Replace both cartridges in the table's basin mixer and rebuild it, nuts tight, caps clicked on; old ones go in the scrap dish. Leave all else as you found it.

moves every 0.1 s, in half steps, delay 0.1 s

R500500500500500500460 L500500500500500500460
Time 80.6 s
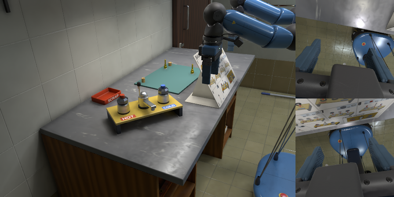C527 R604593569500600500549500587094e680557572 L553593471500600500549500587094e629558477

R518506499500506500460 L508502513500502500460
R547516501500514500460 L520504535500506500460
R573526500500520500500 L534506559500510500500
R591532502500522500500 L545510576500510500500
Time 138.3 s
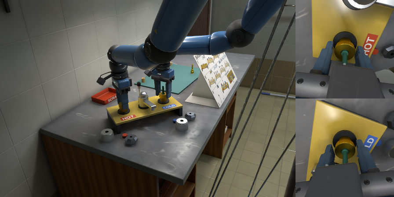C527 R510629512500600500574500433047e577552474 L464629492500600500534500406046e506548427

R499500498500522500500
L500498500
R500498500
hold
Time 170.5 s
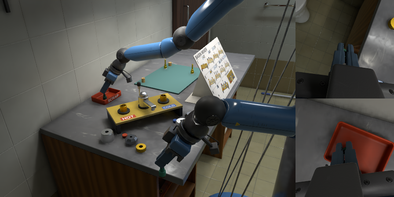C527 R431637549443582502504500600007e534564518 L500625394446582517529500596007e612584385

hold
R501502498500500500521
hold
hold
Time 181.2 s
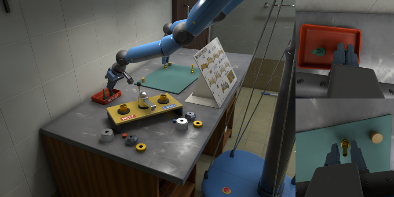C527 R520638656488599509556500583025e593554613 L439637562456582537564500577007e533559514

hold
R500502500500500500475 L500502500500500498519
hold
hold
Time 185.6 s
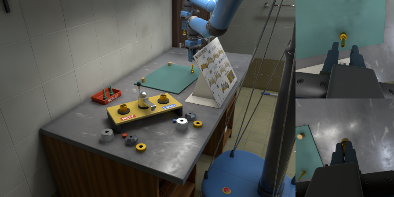C527 R559595712488599509556500583008e610547641 L562627627500600500584499554026e577559549

hold
hold
R502498500
L500498500
R502498500
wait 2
L501512496
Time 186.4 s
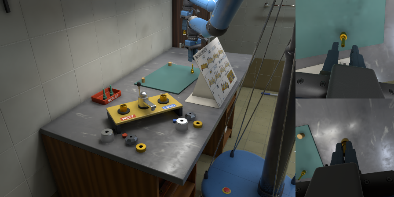C527 R560595712488599509556500583008e610547641 L562627627500600500584499554026e577559549

L502526491
L500538492498500500500
L499542496
L500538500
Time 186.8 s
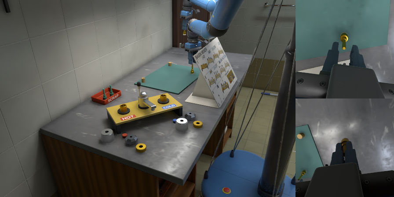C527 R560595712488599509556500583008e610547641 L562632626500600500584500554026e577559549

L502532500
L502516500
hold
hold
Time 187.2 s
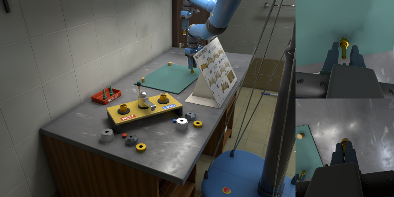C527 R560595712488599509556500583008e610547641 L562639626500600500584500554026e576558551

hold
L500500500500500500474
hold
hold
hold
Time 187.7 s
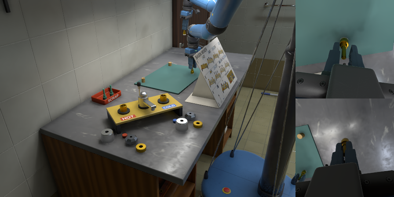C527 R560595712488599509556500583008e610547641 L562639626500600500584500554008e576558551

hold
hold
L500488498
L500466498
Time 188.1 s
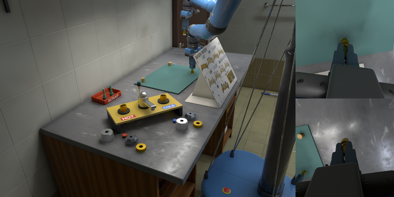C527 R560595712488599509556500583008e610547641 L562638626500600500584500554007e576558551

L493450496
L479440491
L463438482
L444438474
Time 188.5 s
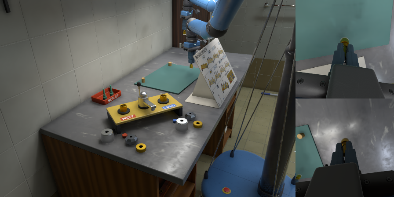C527 R560595712488599509556500583008e610547641 L559627625500600500584500554007e576560547

L432442467
L427444464
L424448465
L423452463
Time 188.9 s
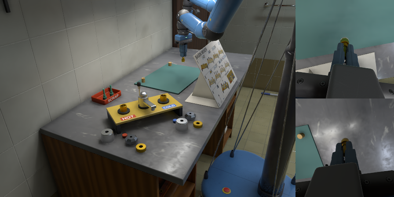C527 R560595712488599509556500583008e610547641 L542613617500600500584500554007e569563542

L423454463
L421456462
L421460464
L424466465
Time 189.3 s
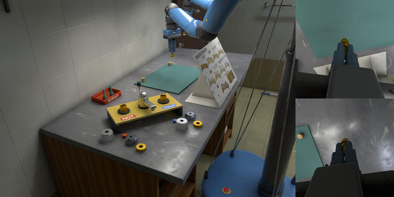C527 R560595712488599509556500583008e610547641 L525604609500600500584500554007e562562540

L435480469
L453494476
L474502486
hold
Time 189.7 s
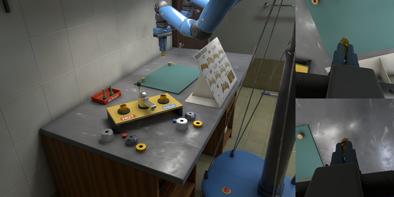C527 R560595712488599509556500583008e610547641 L514602604501600500584500554007e557561539

hold
L500498500
hold
B498502499
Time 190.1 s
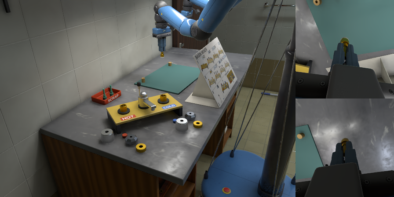C527 R560595712488599509556500583008e610547641 L513602604500600500584500554007e557561539

B492510496
B484521493
B476530490
B472536488
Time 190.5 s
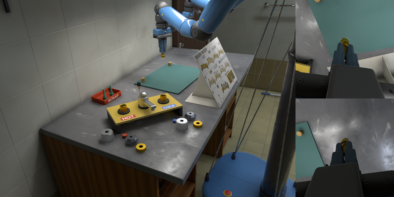C527 R564596705488599508558500582008e613547631 L515602598500600499585500553007e558561531

L503494487 B470538488
L500498494502500501500 B472535489
B477529490
B485519493
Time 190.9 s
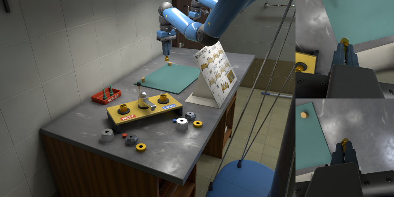C527 R572594685488599510561499580008e618547612 L519601579500600501587500550007e559561513

R499510511 B494508496
L501502510 B499503498
B499507498
B496514496
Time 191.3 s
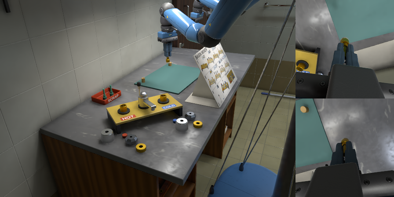C527 R573595684488599509561500579008e619547609 L520602578500600500587500549007e559561511

B493522493
B490529491
B488536490
B487540488
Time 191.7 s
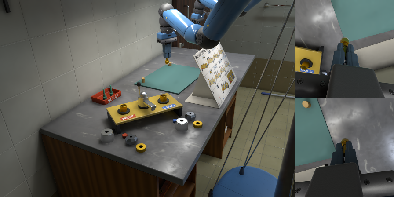C527 R573595675489599509563500578008e618547601 L518602571500600500588500547007e556561504

B487544486
B486547485
B485551484
B484554483
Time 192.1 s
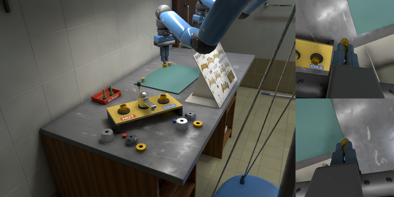C527 R573595658489599510566500575008e615547583 L514602556500600500590500543007e550561488

B483556482
B482557482
B482557482
B483557483
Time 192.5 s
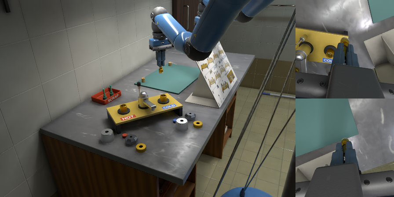C527 R573595634490599511571500571008e609547554 L507602536500600500593500537007e538561464

B484556483
B484553483
B485550484
B485547485
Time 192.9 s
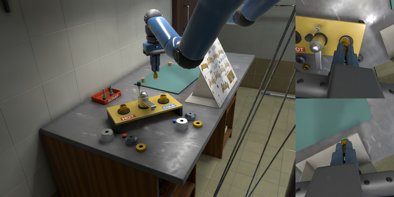C527 R571595616490599511574500567008e604547538 L501602522500600500594500533007e530561450

B487543486
B488537488
B490532490
B492526492
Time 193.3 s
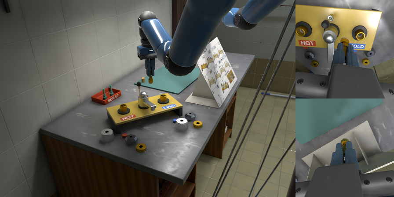C527 R569595599491599512577499564008e598547517 L495602508500600501596500529007e519561434

B494520494
B496513496
B498506498
hold
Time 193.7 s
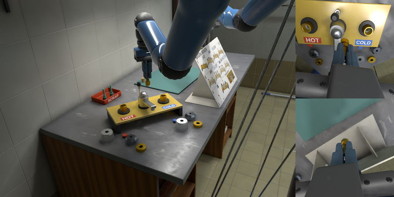C527 R568595594491599512578499563008e596547512 L493602504500600500596500528007e516561429

hold
R485504479 L473500490500498500500
R466504450 L442502476500494500500
R448504428 L418510463500492500500
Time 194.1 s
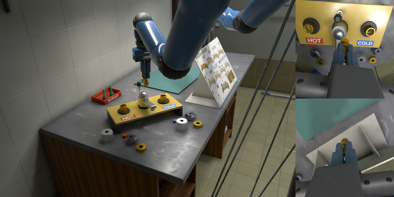C527 R565596590491599512578500563008e595551508 L487602502500600500595500530007e513561428

R439504415 L405520456500494500500
R436510410 L407536460500494500500
R440512414 L423548468500494500500
R441514416 L452550482498494501500
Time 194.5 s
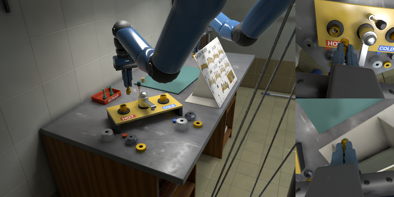C527 R551598571491599512578499563008e591560495 L467610493501600500594499534007e506562424

R441514416 L479542492499494503500
R441514416 L494524497501496502500
R440512414
R439512413
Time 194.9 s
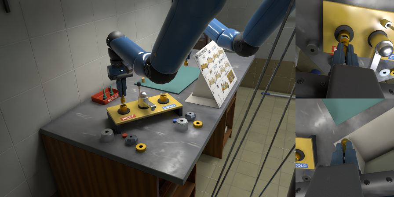C527 R539601553491599512578499563008e588566483 L465616492500600500593500537007e505562423

R439514413
R439518415
R440520417498500501500
R441520416
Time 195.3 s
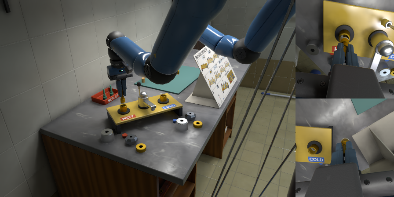C527 R525605534491599512578499563008e585569474 L465616492500600500593500537007e505562423

R441524416
R444528421
R450532427
R464532447
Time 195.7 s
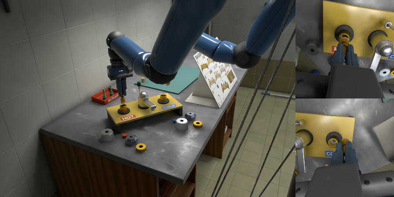C527 R514610519491599512578500563008e584570468 L465616492500600500593500537007e505562423

R477530469
R490518487
hold
hold
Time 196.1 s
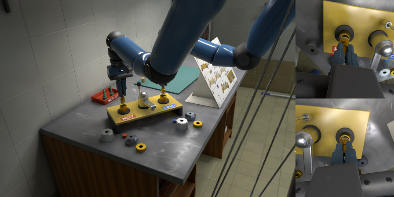C527 R510615512491599511578500563008e583571465 L465616492500600500593500537007e505562423

hold
hold
hold
hold
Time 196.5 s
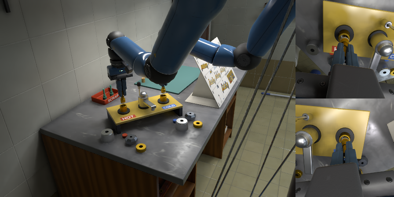C527 R510615513491599511578500563008e583571465 L465616492500600500593500537007e505562423

R500500500 L499500498
hold
R499498498
hold
hold
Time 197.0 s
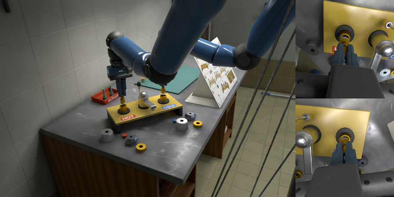C527 R509615512491599511578500563008e582570465 L465616492500600500593500537007e505562423

R502508499 L500506500
R501516497 L500514500
R501518497 L500516500
R500518500 L500518500
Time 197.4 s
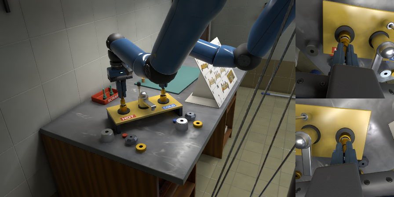C527 R509618512491599511578500563008e583571465 L464618492500600500593500537007e505562423

R500528500 L502528499
R500538500 L502538499
R500544500 L500544500
R500542500 L500544500
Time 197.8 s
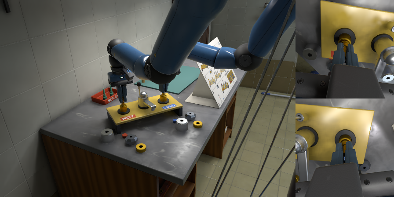C527 R509623512490599512578500563008e583571465 L464624492500600500593500537007e505561424

R500540500 L500542500
R501538502 L500538500
R499520503 L500522500
R501504502 L500504500
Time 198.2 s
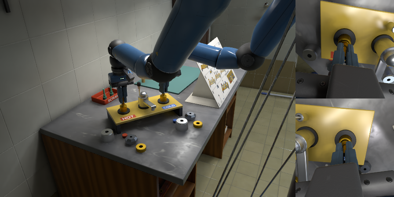C527 R510623512489599513578500563008e583571464 L465624492499600501593501537007e505562423

R501500502 L500500500
hold
hold
R500500500501500502540 L500500500500498500540
